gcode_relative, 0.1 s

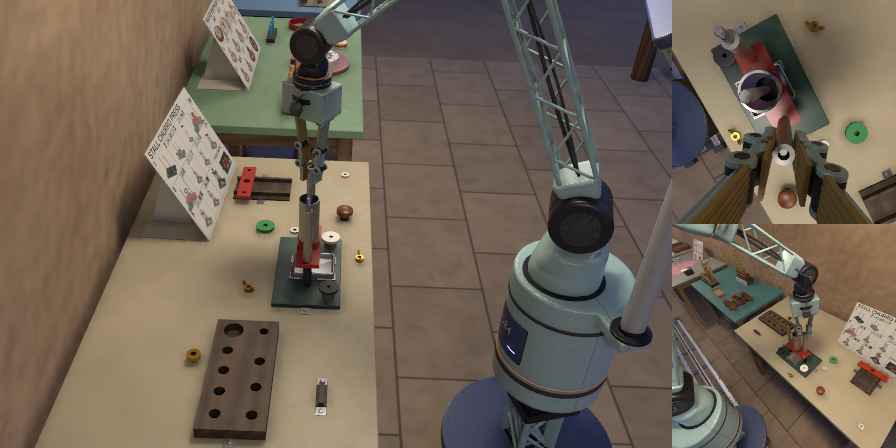R 585 -331 270, -1 0 -100, 64 -77 -1, 21. Base. Camera 932 1166 1185, -22 -79 -57, -97 24 4

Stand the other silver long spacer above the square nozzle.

G91 G1 X-0.1 Y0.1 Z-9.1 A0.0 B0.0 C0.0 S0.0
